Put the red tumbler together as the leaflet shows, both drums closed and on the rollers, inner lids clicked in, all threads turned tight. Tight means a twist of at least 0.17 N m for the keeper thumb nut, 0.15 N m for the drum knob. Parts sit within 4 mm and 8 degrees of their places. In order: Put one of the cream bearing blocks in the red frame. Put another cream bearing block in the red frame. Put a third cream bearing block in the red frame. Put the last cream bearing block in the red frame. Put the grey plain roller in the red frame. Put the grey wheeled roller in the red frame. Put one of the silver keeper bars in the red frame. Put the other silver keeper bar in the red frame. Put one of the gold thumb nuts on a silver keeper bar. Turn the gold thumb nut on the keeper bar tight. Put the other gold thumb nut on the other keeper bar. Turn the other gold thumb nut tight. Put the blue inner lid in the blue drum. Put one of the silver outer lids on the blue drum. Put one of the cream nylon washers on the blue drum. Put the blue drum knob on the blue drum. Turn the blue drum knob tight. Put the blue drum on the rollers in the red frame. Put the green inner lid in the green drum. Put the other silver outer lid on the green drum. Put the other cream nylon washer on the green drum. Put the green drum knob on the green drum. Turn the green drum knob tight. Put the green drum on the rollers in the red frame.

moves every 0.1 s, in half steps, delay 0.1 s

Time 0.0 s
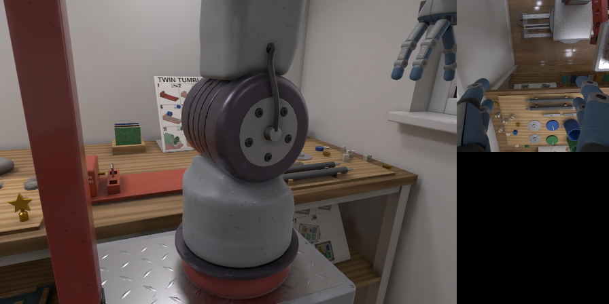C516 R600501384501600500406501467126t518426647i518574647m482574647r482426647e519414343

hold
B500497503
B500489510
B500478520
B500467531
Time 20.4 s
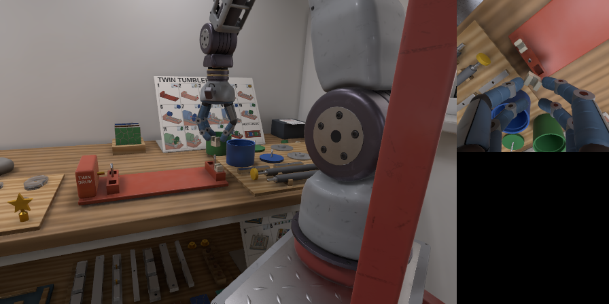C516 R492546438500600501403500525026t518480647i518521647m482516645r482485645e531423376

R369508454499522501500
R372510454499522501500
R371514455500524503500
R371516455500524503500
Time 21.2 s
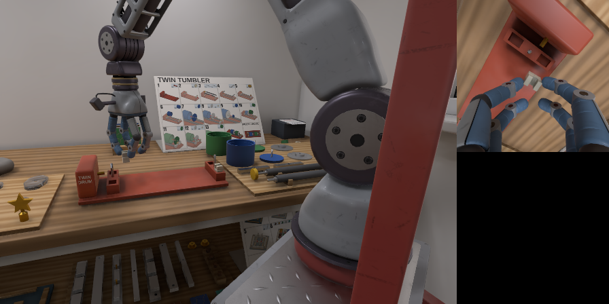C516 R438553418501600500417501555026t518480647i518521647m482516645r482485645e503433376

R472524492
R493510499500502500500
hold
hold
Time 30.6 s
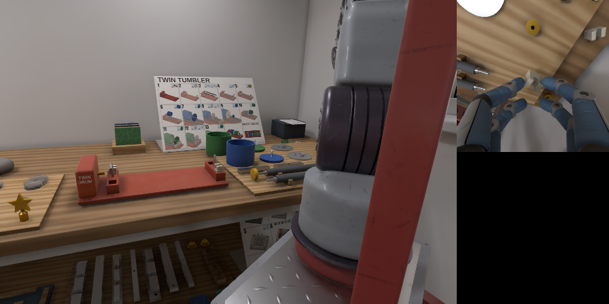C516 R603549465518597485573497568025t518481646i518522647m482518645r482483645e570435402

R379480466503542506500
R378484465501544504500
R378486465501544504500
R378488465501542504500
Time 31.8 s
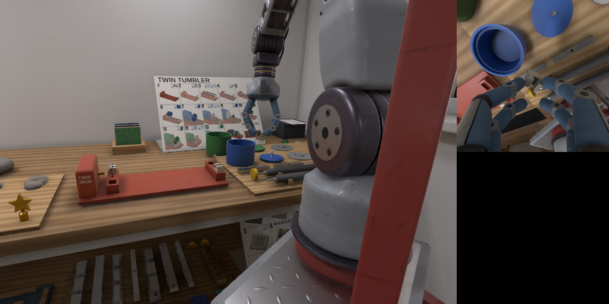C516 R523543442494598480598501478025t518481646i518522647m482518645r482483645e543423382

R378520468494542503500
R385530469494540503500
R395540473494536503500
R425546480494526503500
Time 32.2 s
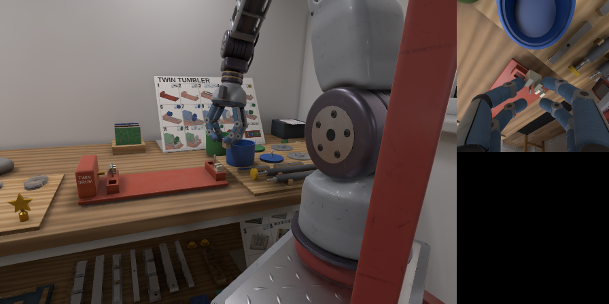C516 R497549434487597478587500450025t518481646i518522647m482518645r482483645e534425383

R457546489496516501500
R482530496
hold
hold
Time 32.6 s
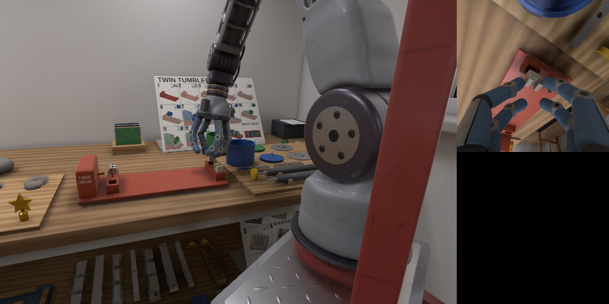C516 R489556432484596477581499441025t518481646i518522647m482518645r482483645e528428387

hold
R497504506497498486500
R493508507494498472500
R492512506493498468500
R493510504494498472500
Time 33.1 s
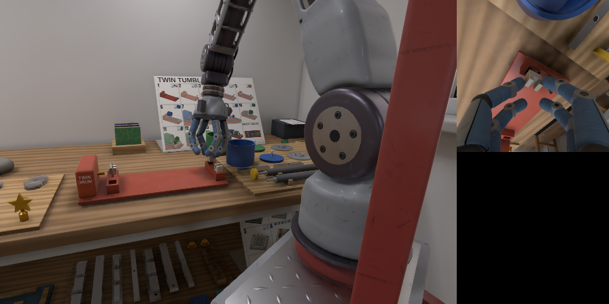C516 R488557433494597475581490442025t518481646i518522647m482518645r482483645e525430390

R494510503497500483500
R497508500
R496504501
R494502503500500503500
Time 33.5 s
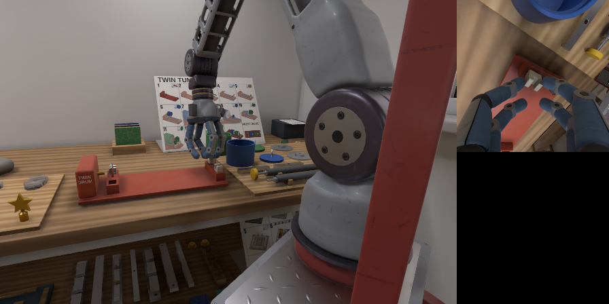C516 R487559433507596472579478443025t518481646i518522647m482518645r482483645e519433393

R500502500503500514500
R507504498506498525500
R511506497507500530500t500497501i500500501m500501501r500498501
R511508497506500525500
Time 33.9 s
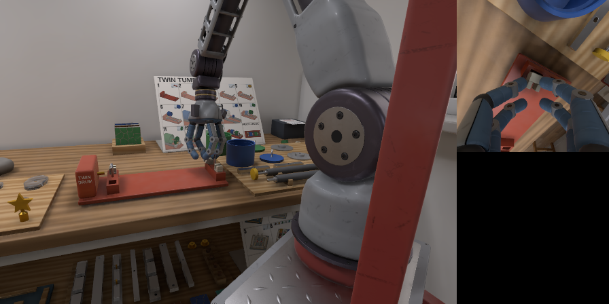C516 R487559433498597475581487443017t518485646i518518646m482518645r482483645e522432392

R508510497503500517500i500501501m500501501
R503508497
R500504500
hold
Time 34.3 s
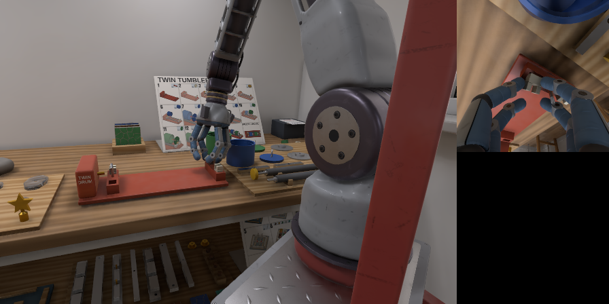C516 R489561433486596477582499443023t518481647i518519647m482519646r482481646e526430391

hold
R499498499i500499500
R500492500
R500486500
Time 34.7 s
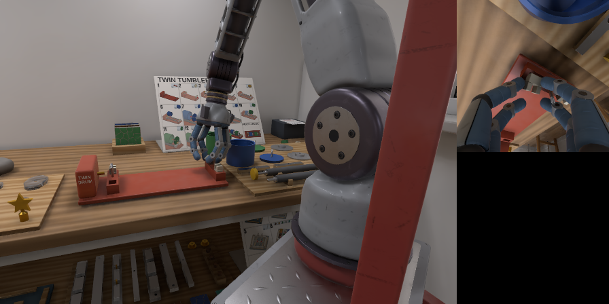C516 R489561433486596477582499443023t518481647i518520647m482519646r482481646e526430391

R500484500
R499486499
R499490499500502500500
R500490497501502501500
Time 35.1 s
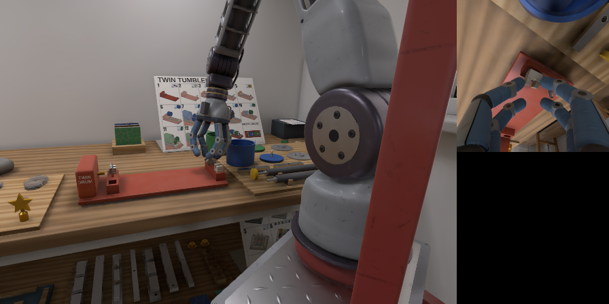C516 R489558433486596477582499443022t518481647i518519646m482519646r482481646e527429389

R501492496500502503500
hold
hold
hold
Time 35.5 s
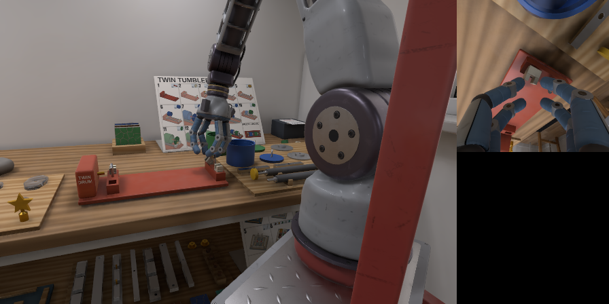C516 R489556432484596477581500441022t518481647i518519646m482519646r482481646e528428388

R500492500t500496500i500504500m500504500r500496500
R500482500t500493500i500507500m500507500r500493500
R500474500t500493500i500507500m500507500r500493500
R500472500501498501500i500505500m500505500
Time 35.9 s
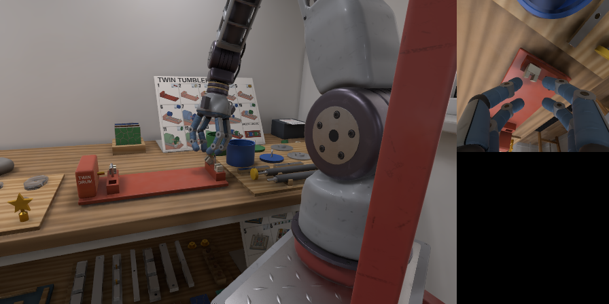C516 R489554432484596478581500441031t518476647i518523647m482523646r482477646e529427386

R497474500506488500500
R496480501511472497500
R493490502517452491500
R493498502521436490500
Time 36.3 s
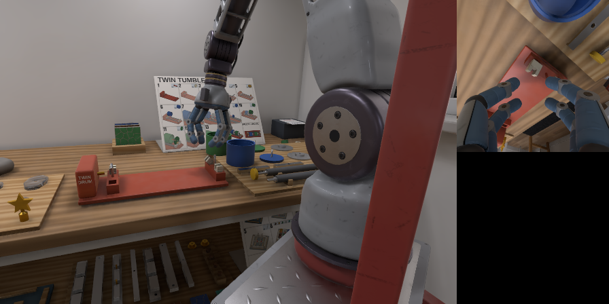C516 R488549432488598481589502454038t518473647i518527647m482527646r482474646e530425382

R493502502522426486500
R493504502521422481500
R490508502517420480500
R492512503514420477500
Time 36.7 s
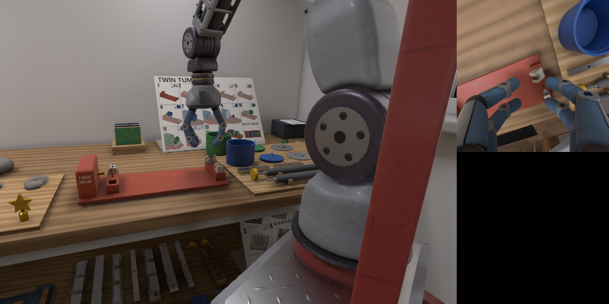C516 R487549433507600496599493508038t518473647i518527647m482527646r482473646e526425379

R492514503510420473500
R490514502505422469500
R490514502502422466500
R493514502498424465500
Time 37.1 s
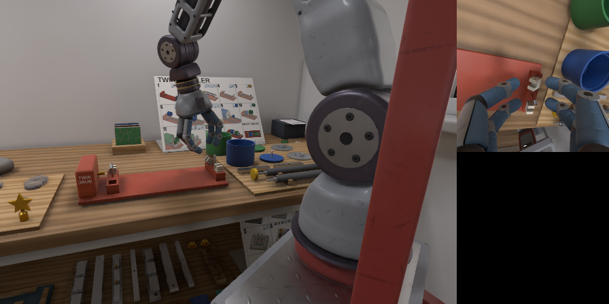C516 R486552434526596512574473562038t518473647i518527647m482527646r482473646e518427378

R493516502495428462500
R492516503495434462500
R493516502493448468500
R496512501494462475500
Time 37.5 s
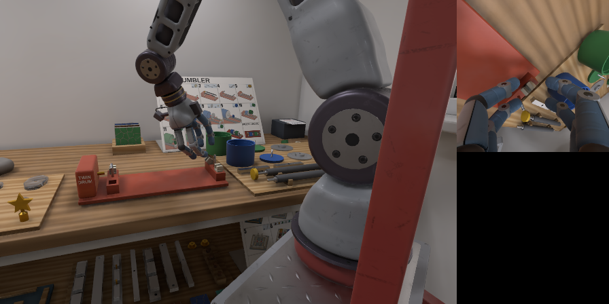C516 R484555435542587527523461589038t518473647i518527647m482527646r482473646e509430378

R497506500497480486500
hold
hold
R500512500
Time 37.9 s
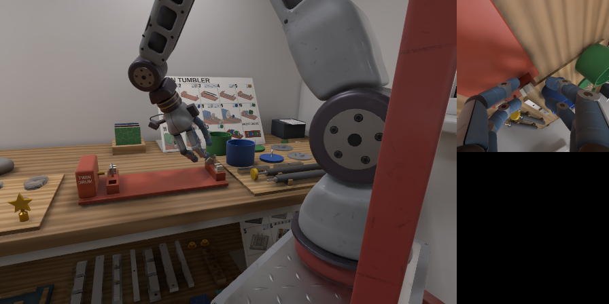C516 R484556435546584530508462592038t518473647i518527647m482527646r482473646e505433379

R500524500503500500500
R500530500
R499526499
R499520499
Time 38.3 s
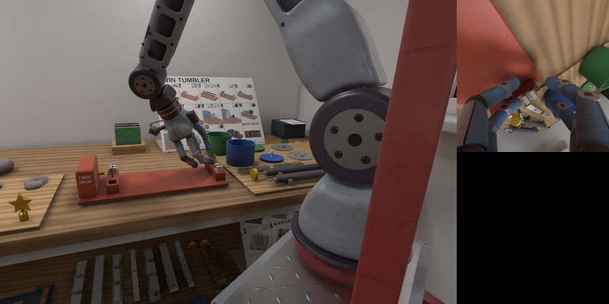C516 R484561435546583531508461592038t518473647i518527647m482527646r482473646e502434380

R500512500
hold
R500502500
hold
